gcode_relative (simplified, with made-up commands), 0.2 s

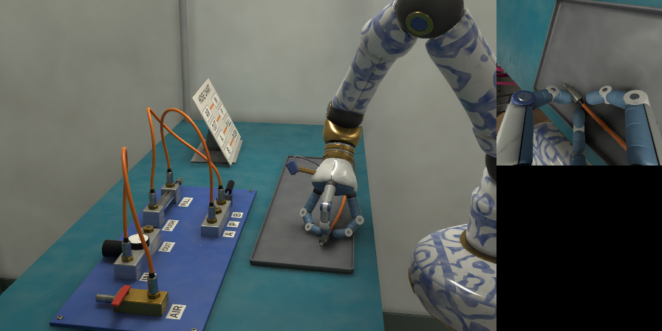R 388 25 12, 10 58 -81, -13 -79 -59, 23, tips 0 -20 133, 17 10 132, -16 9 132. Base. Camera 385 995 497, 15 -93 -34, -99 -15 0

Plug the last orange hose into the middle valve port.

G91 G1 X-0.3 Y0.3 Z-0.3 A0.0 B0.0 C0.0 S24.3
